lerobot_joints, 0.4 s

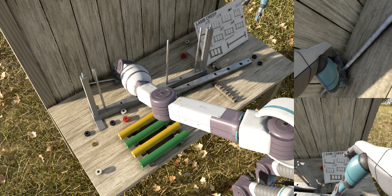R joints 130 86 -85 127 74 -66 79, 637 -362 432, 19 42 -88, 91 -42 0, 119, tips 21 -14 152, 30 130 154, 6 130 154. L joints 101 22 -95 37 64 -31 -2, 1058 289 4, 19 38 -91, -89 45 0, 0, tips 24 -44 133, 27 -71 135, 8 -55 87. Torso joints 420. Base. Camera -1 826 1326, 49 -36 -80, -63 -78 -4
{"right_j1.pos": 129.6, "right_j2.pos": 86.4, "right_j3.pos": -84.6, "right_j4.pos": 127.3, "right_j5.pos": 74.2, "right_j6.pos": -65.8, "right_j7.pos": 79.3, "right_grip.pos": 100, "right_thumb_x.pos": 21.4, "right_thumb_y.pos": -13.7, "right_thumb_z.pos": 151.9, "right_index_x.pos": 29.9, "right_index_y.pos": 129.7, "right_index_z.pos": 153.6, "right_middle_x.pos": 5.8, "right_middle_y.pos": 130.3, "right_middle_z.pos": 154.5, "left_j1.pos": 101.5, "left_j2.pos": 21.6, "left_j3.pos": -95.4, "left_j4.pos": 36.8, "left_j5.pos": 64.3, "left_j6.pos": -30.6, "left_j7.pos": -1.9, "left_grip.pos": 0, "left_thumb_x.pos": 24.1, "left_thumb_y.pos": -43.7, "left_thumb_z.pos": 132.9, "left_index_x.pos": 27.1, "left_index_y.pos": -70.5, "left_index_z.pos": 135.0, "left_middle_x.pos": 8.4, "left_middle_y.pos": -54.9, "left_middle_z.pos": 87.3, "t1.pos": 420.5, "forward.pos": 0.0, "left.pos": 0.0, "turn_left.pos": 0.0}

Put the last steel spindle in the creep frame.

{"right_j1.pos": 129.5, "right_j2.pos": 86.3, "right_j3.pos": -84.7, "right_j4.pos": 127.3, "right_j5.pos": 74.1, "right_j6.pos": -65.7, "right_j7.pos": 79.4, "right_grip.pos": 100, "right_thumb_x.pos": 21.2, "right_thumb_y.pos": -13.5, "right_thumb_z.pos": 151.9, "right_index_x.pos": 30.0, "right_index_y.pos": 129.5, "right_index_z.pos": 153.6, "right_middle_x.pos": 5.7, "right_middle_y.pos": 130.2, "right_middle_z.pos": 154.5, "left_j1.pos": 101.9, "left_j2.pos": 21.6, "left_j3.pos": -97.2, "left_j4.pos": 36.8, "left_j5.pos": 65.5, "left_j6.pos": -30.2, "left_j7.pos": -1.6, "left_grip.pos": 0, "left_thumb_x.pos": 25.7, "left_thumb_y.pos": -57.1, "left_thumb_z.pos": 126.6, "left_index_x.pos": 30.2, "left_index_y.pos": -58.4, "left_index_z.pos": 128.8, "left_middle_x.pos": 8.4, "left_middle_y.pos": -54.9, "left_middle_z.pos": 81.4, "t1.pos": 421.4, "forward.pos": 0.0, "left.pos": -0.2, "turn_left.pos": 0.0}
